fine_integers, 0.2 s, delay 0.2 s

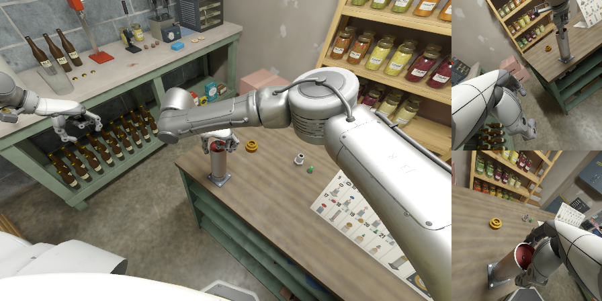R 553 175 191, 0 0 -100, 41 -91 0, 68, tips 11 5 134, 26 89 136, 7 89 135, -11 43 67. L 434 600 252, -4 -6 -100, -86 50 0, 37, tips 13 -14 128, 16 -88 129, 7 -47 80, -11 -43 71. Base. Camera 129 27 708, 62 18 -76, 28 -96 0
55284,17530,19060,30690,6628,-53,6776,1114,505,13385,2570,8918,13570,694,8884,13546,-1091,4320,6652,43380,59981,25236,15324,-26666,538,3724,1317,-1388,12755,1613,-8789,12901,697,-4676,7984,-1059,-4330,7126,0,0,0

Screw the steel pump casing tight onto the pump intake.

55496,17632,19119,29755,10235,25,6521,1241,1070,13381,2612,9257,13563,691,9159,13547,-1092,4317,7163,43409,60012,25217,15323,-26665,537,3727,1306,-1379,12752,1616,-8786,12905,698,-4664,7974,-1059,-4363,7049,5,2,-4
